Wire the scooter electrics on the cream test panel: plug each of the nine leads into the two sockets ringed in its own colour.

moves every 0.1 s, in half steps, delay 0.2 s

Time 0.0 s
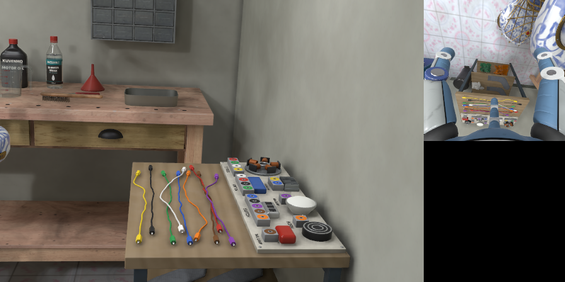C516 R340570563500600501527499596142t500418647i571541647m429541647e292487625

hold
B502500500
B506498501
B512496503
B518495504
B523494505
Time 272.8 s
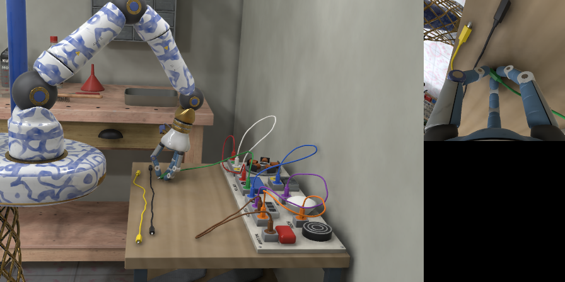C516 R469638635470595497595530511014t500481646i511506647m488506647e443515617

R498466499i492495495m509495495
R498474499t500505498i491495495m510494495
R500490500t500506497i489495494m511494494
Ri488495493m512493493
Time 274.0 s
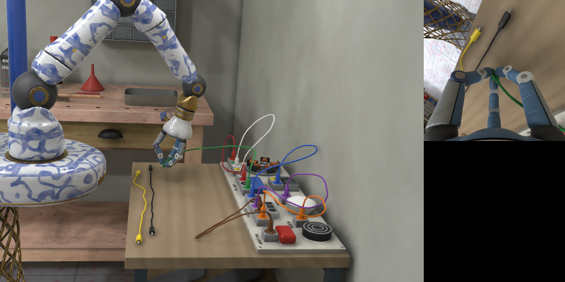C516 R473624637473596502595526520008t500487644i509504645m489505645e437506611

R563418532519478481500i481491487m520489486
R564420533519478481500t500514492i480490486m521488485
R564422533520478479500
R565422531518478478500t500516491i478489485m523488484
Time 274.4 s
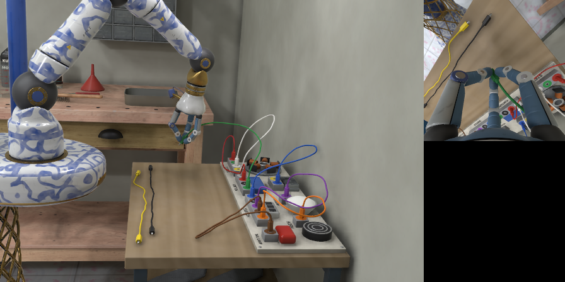C516 R486606643486598512592509537007t500487644i509504645m489505645e433502606

R565422531516478477500
R567428532516478477500t500517490i477489484m524487483
R564452530516478477500
R560484528516480475500e513510501
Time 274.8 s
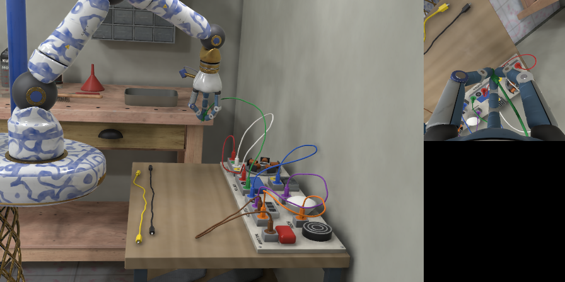C516 R501588651498597523584489552007t500488644i509504645m489505645e433501603

R552528525514480473500
R541568521514480473500
R537592516512480472500
R535600515512482472500
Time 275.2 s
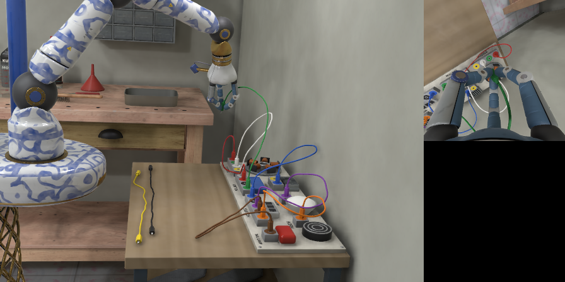C516 R514588657511593535571468563007t500488644i509504645m489505645e438505603

R531602515511482474500
R529600513509484475500
R523590509507488481500
R513574506506492487500t500516491i476487482m525487482
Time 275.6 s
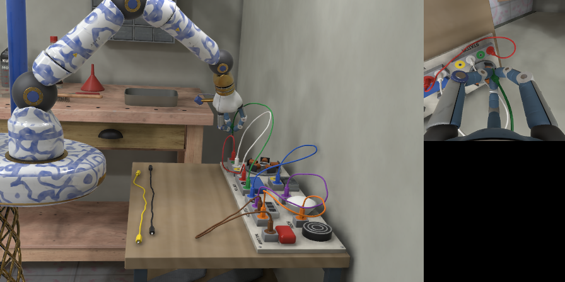C516 R522609661523587545554451568007t500488644i509504645m489505645e449514600

R503550502503496492500
R497530501
hold
R499504497
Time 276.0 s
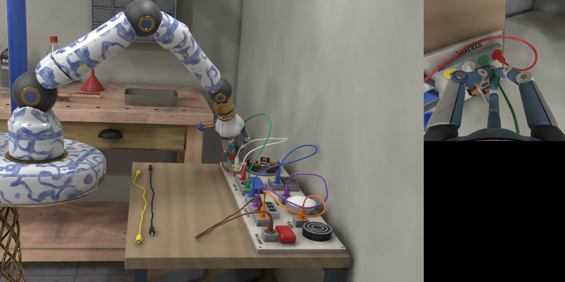C516 R525623663527583549545444570006t500488644i509504645m489505645e455521597

hold
hold
hold
R500500500
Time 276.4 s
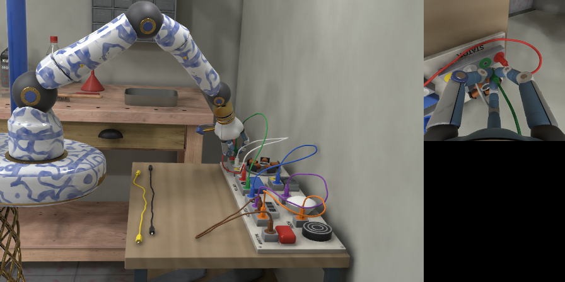C516 R525624662528583548545444569006t500488644i509504645m489505645e456521597

hold
hold
hold
hold
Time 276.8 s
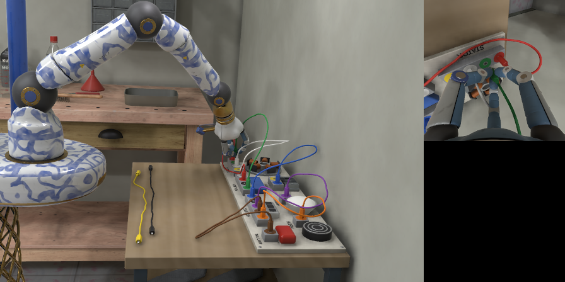C516 R525624662528583548546444569006t500488644i509504645m489505645e456521597

R497510501488500509500
R496518502477500514500
R500514504482500510500
R506508501
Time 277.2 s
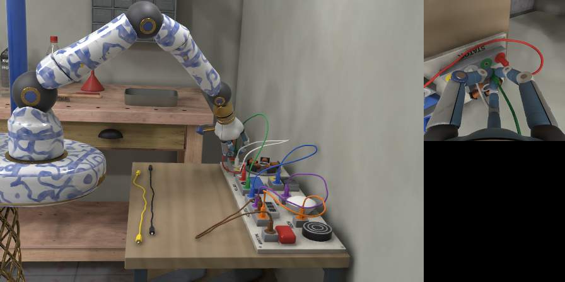C516 R524625662524587544548450573006t500488644i509504645m489505645e455522604

R506508499
R499510502
R497510501
R499512502
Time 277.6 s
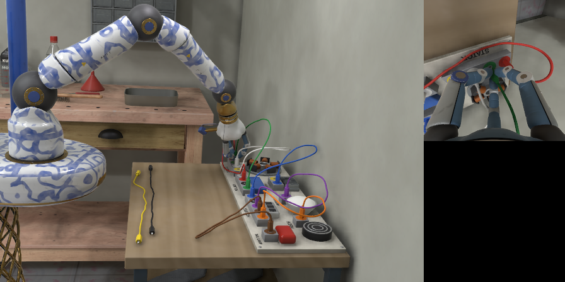C516 R525628662522590539549456575006t500488644i509504645m489505645e455523606

R500512500
hold
hold
R501514503
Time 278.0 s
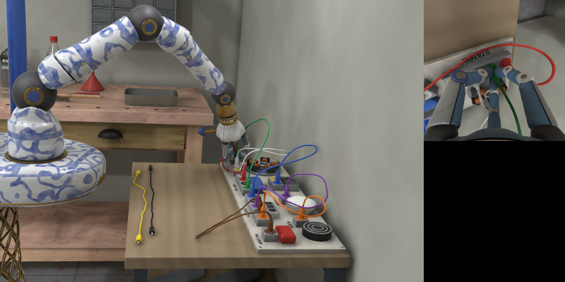C516 R525628662522590539549456575006t500488644i509505645m489505645e455524606

R502522504t500522485i469482472m532482472
R502524504t500524484i467481470m534481470
R500524504i467481469m534481469
R501520503
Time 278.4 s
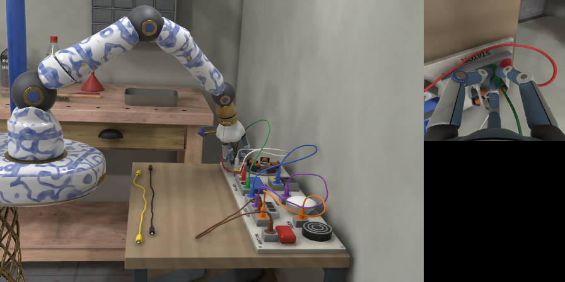C516 R525630662522590539549456575006t500489643i509505645m490506645e456525607

R501520503
R501520503
hold
hold
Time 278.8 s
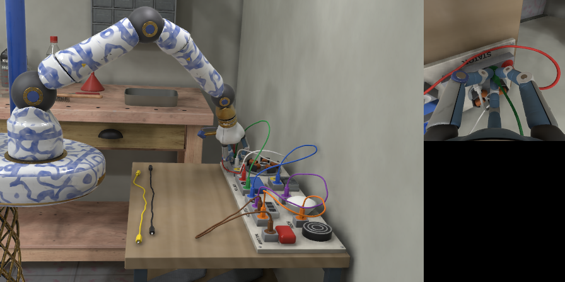C516 R525630662522589539549455575005t500490642i509505645m490506645e456525607

hold
hold
R501510503
R499504502t500522486i467481470m533480470
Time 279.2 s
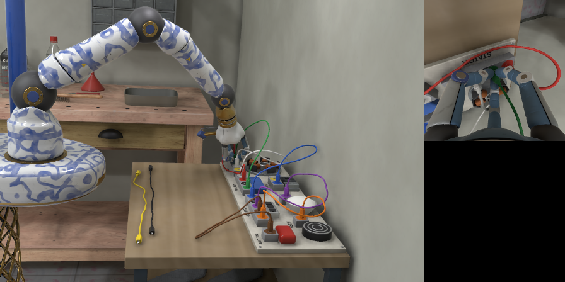C516 R525630662522589539549455575005t500490642i509505645m490506645e456525607

R499502502t500515491i475485480m526485480
Rt500502499i492495494m509495494
Rt500493503i506504501m495503501
Rt500491504i508505502m494504502
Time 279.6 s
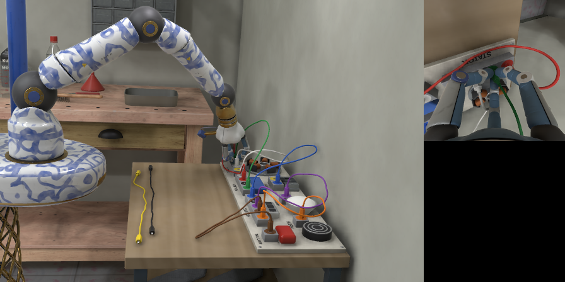C516 R525630662522590539549456575006t500489643i509505645m490506645e456525607

Rt500491504i508505502m493504502
Rt500488505i507504502m494504502
R498498499t500487504i503502500m497502500
R496490495t500485505i502501500m498501500
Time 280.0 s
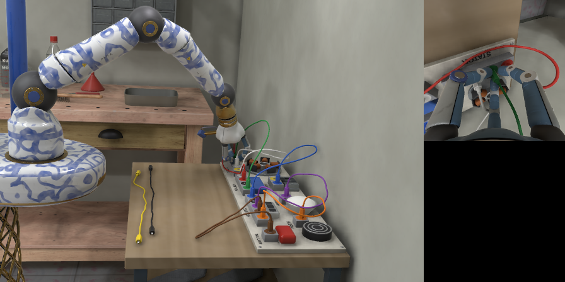C516 R525630662522590539549456575018t500487644i516509646m484510647e456524607

R491478485t500479504i505503500m494503500
R483462475t500479502i507504500m493504500
R477446465t500489500
R475434461t500503499
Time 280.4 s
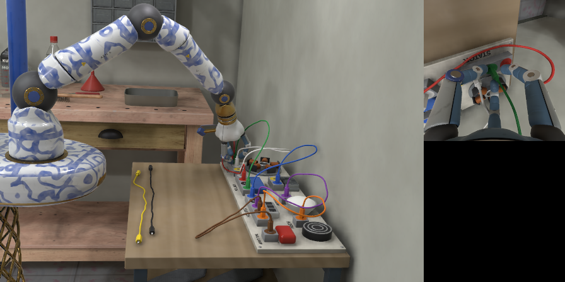C516 R523626660522590539549456575036t500469648i521512647m479512647e453520604

R479420466t500508499
R481410474499500502500t500507499
R484408481498504503500t500504499
R485414486497510505500
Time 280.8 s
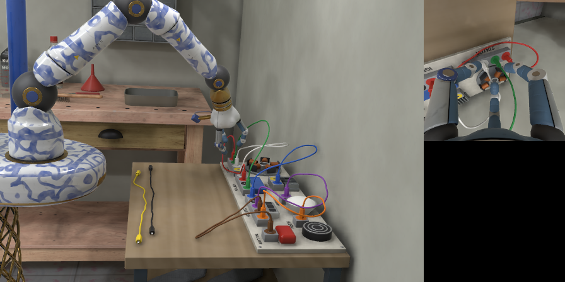C516 R518611653522590539549455575044t500468647i525515647m475515647e443508598

R485428493494518506500
R485442498492526509500t500503500i498499500m502498500
R485452502491532511500t500505500i493496500m507495500
R485458502490534513500t500505500i491495500m504497500
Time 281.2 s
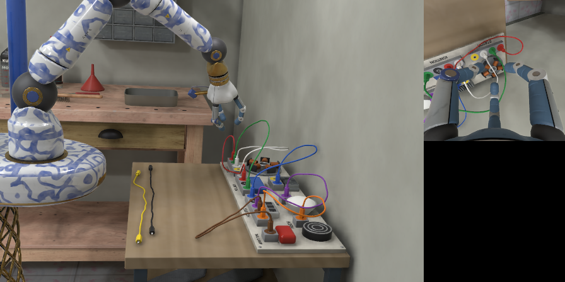C516 R515594650523591534558460571042t500471647i525515647m475515647e433501600

R479464503490536513500t500505500i496497500m505497500
R477472502491536511500t500505500i496498500m505498500
R472488504492536509500t500503499i496498499m504498499
R467504503491536506500t500513495i483490492m516491492
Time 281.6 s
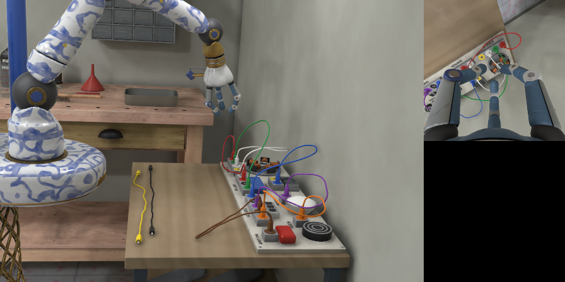C516 R511585650521595521578470555029t500477647i518511647m480511647e428498605

R466516502491536506500t500503499i496498498m504498498
R466524502493536507500t500510496i489493494m513493494
R466528502493536507500t500495503i508505504m493504504
R466528502494536506500
